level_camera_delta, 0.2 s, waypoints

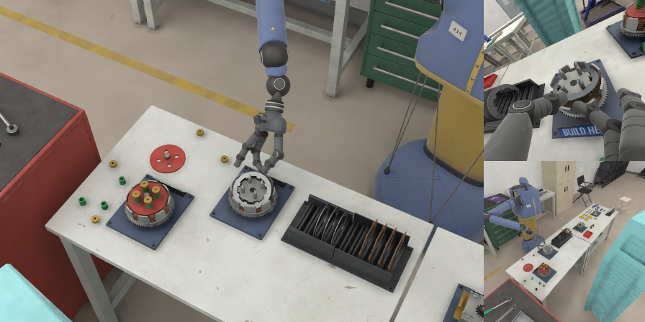R 23 1633 1250, -18 59 -79, -73 45 51, 48, tips 0 -5 173, 15 103 172, -15 27 174. Base. Camera 1749, -2 79 62, 100 3 0

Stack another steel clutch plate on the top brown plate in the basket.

R509497515500500500499t500500500i500500500m500498502 B500500500
